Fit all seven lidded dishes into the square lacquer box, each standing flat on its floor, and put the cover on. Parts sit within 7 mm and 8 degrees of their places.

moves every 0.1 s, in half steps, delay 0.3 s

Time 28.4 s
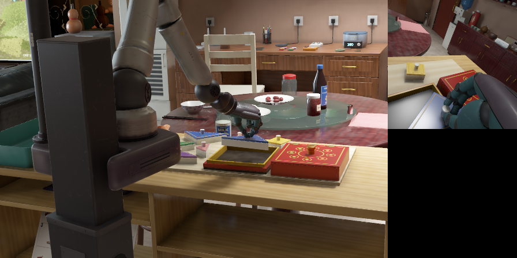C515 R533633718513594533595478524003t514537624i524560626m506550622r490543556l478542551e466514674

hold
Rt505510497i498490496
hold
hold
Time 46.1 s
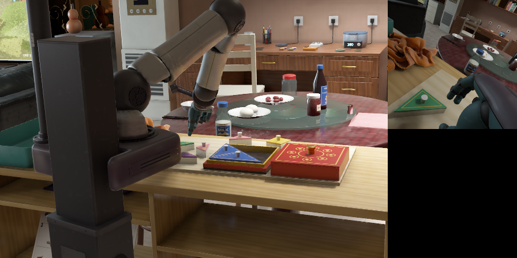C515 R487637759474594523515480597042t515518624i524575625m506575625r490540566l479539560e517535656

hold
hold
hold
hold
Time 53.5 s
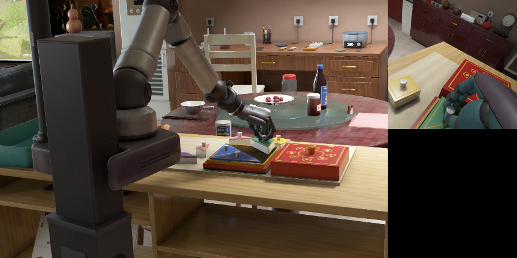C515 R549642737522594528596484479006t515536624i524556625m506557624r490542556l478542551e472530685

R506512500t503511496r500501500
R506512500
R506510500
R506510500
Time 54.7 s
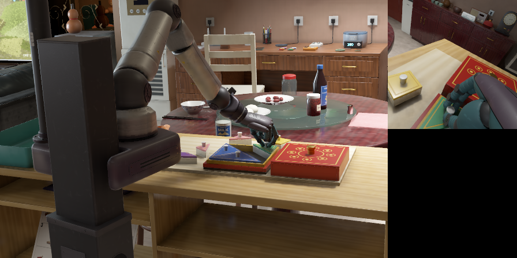C515 R551647737522594528596484479006t515536624i524556625m506557624r490543556l478542551e474535688

R501492497t500499500i500501500m500501500
R501490497t500497500i500503500m500503500
R500484496t500496500i500505500m500505500
R496474495t500485500i499518500m500517500r500500503l500499501
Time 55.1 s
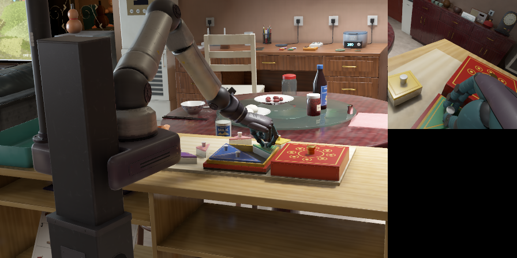C515 R551647737522594528596483479007t515535624i524556625m506557624r490543556l478542551e473535687

R482454494500496500500t500483500m500517500r500498506l501498505
R460438493500488500500t500489500i499510500m500510501r500499503l500499504
R422438489497476499500t500497500r500498505l501498504
R385452485497464497500r500499504l501498503e407440474
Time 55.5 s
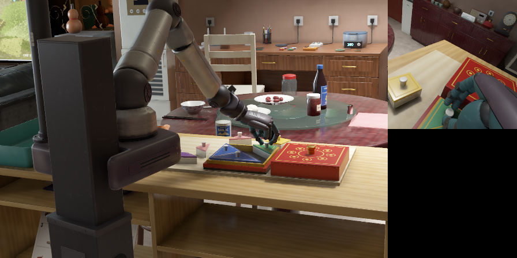C515 R551645737522593528596483479022t515528624i524565626m506566625r490543557l478542551e474534687

R356474482494456496500m500499500r500499504l501499503
R342488480494450496500
R337496479494450496500r500500502
R337498478494448496500l500500501
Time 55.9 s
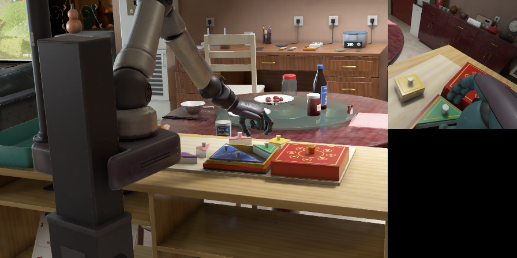C515 R541636737520594529598483490042t515518624i523575626m506576626r490541563l479539557e466524682

R335500478494448496500
R335502480496448495500
R343510482497450497500
R357516484498454496500
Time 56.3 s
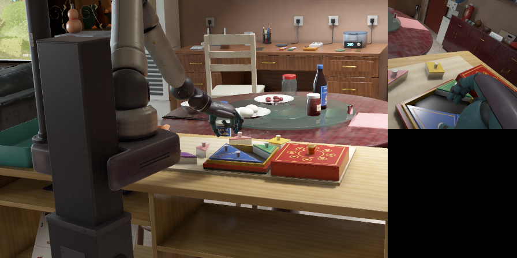C515 R515635734514594531597480517042t515518624i523575626m506575626r490540566l479539559e450517678

R392518487499466498500
R429516491499478498500
R465510493
R485504495500494500500
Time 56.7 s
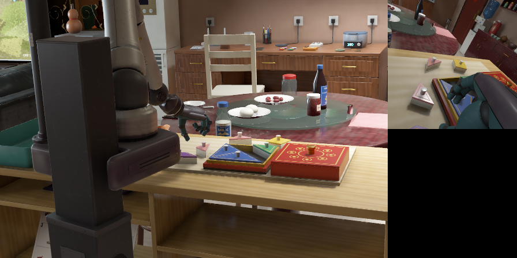C515 R489636732508595531587478543042t515518624i523575626m506575626r490541566l478538559e444513673

hold
hold
hold
hold
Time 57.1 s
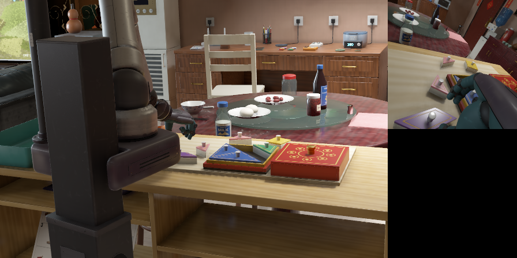C515 R480638731506595531583478552042t515518624i523575626m506575626r490541566l478538559e442513673

R499510507t500505500i500494500m500494500
R496522517
R492536523t500505500i500494500m500494500
R493544525t500504500i500494500m500494500
R493542518t500504500i500494500m500494500
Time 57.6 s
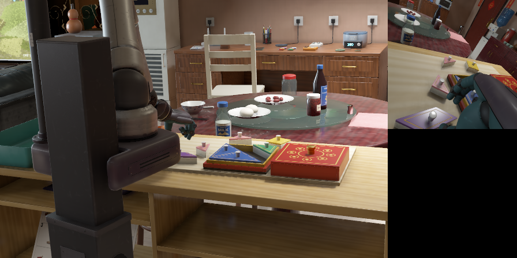C515 R480639731505595532582478552039t515519624i523573626m506574626r490541566l478538559e442513673

R497538512t500504500i500494500m500494500
R498526505t500504500i500494500m500494500
R500518500t500505500i500494500m500494500
Rt500505500i500493500m500494500
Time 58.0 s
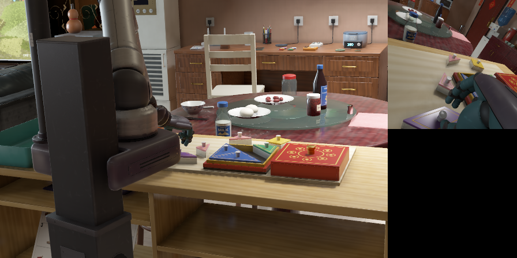C515 R479645735505595531582478552025t515525624i523565626m506565626r490541566l478538559e442519679

R501504497t500505500i500493500m500494500
R501502497t500505500i500493499m500494499
R501502497t500503499i500497499m500498499
Rt500507498i499496498m500498498r500500498l500501499
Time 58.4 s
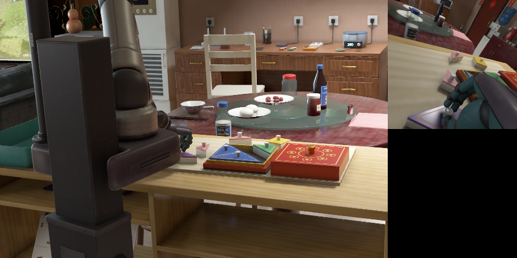C515 R478649736505595532582478552012t515531624i524558626m506558626r490541566l478538559e442523681

Rt501512496i498494497m499496497r500500497l501501497
Rt501513496i498493497m499495497r500500497
Ri498492497m499494497r500500497l501501497
Rt501510497m500495498r500500497
Rr500500497l500500498
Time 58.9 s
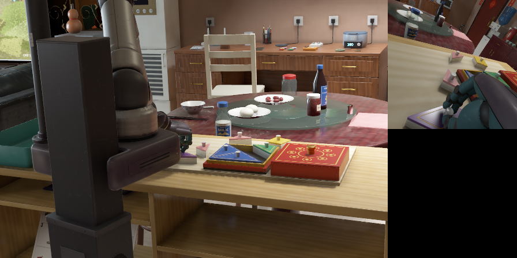C515 R478649736505595532582478552007t515533624i524555626m506555625r490541564l478539558e442523682

R501494497r500500497l500500498
R501486497l500500498
R511464500r500501497l500501498
R527434502500502500500
R560412509500506500500
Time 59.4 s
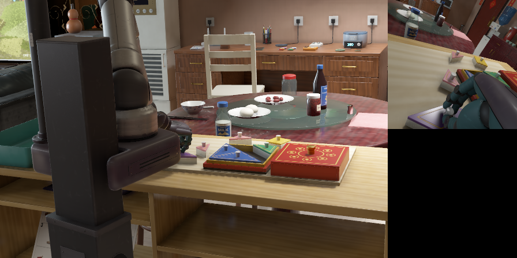C515 R479649736505595531582478552006t515533624i524555626m506554625r490541559l479540553e442523682

R599404515500510500500t501512496r500501499l500501499
R633418522500512500500i498492497r500501499
R654444526500514500500
R663472527500514500500t502512497r500501499
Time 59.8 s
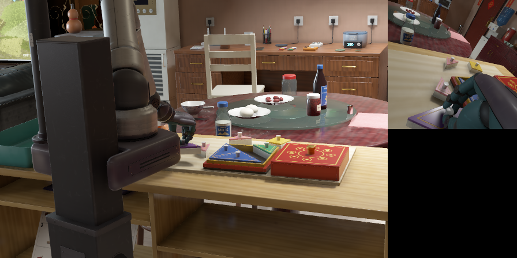C515 R484640737506595531583478551006t515533624i524555626m506554625r490541557l478541552e443517677

R666494528502516499500
R658512525502514499500
R642530523502514499500
R611536516
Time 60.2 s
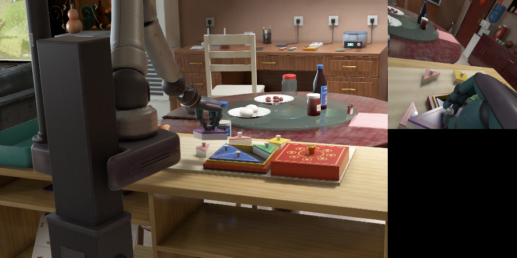C515 R508631742508595530587478545006t515533624i524555626m506554625r490543556l478542551e452513674

R571534509500508500500
R536522502
R513510499
hold
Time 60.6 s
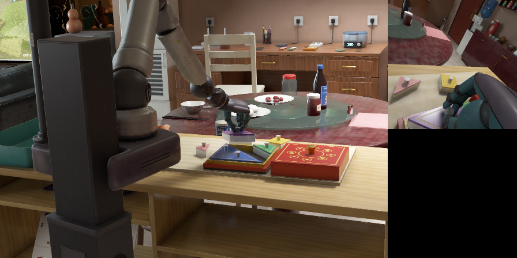C515 R530636745510595530590478538006t515533624i524555626m506554625r490543556l478542551e464521680

hold
R501498497
hold
R501498497503500501500
R502504495509498507500
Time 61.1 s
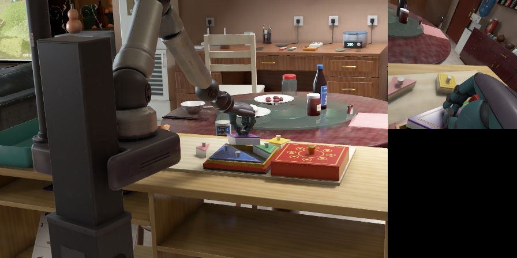C515 R533638746511595530590478537006t515533624i524555626m506554625r490543556l478542551e467524682

R504508494516496513500
R506508493516496513500
R503508497
R499508498
R497512499t503513496i498491497m500496499
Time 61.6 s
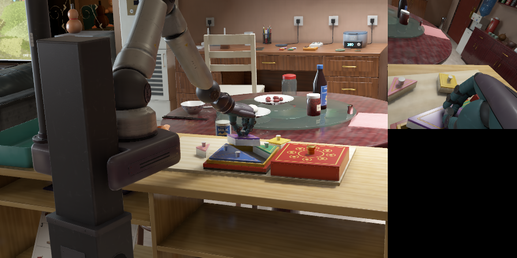C515 R533639745508594533591479537006t515533624i524555626m506554625r490543556l478542551e473523680

R499512498501500502500
R501512497
R501510497
R502510499
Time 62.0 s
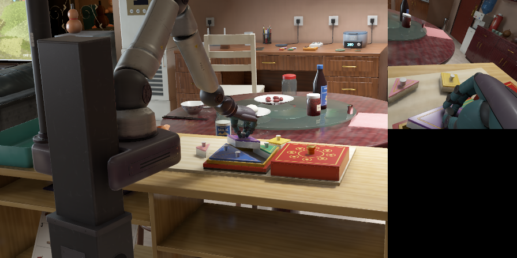C515 R533641746504593538591481537006t515533624i524555626m506554625r490543556l478542551e480523678

R500510500
R500512500
R500512500
R500512500
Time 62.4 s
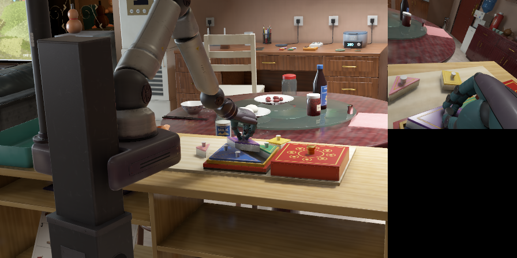C515 R533643746504593538591481537006t515533624i524554626m506554626r490543556l478542551e481525678

R500510500
R500512500
R500510500
R499510498
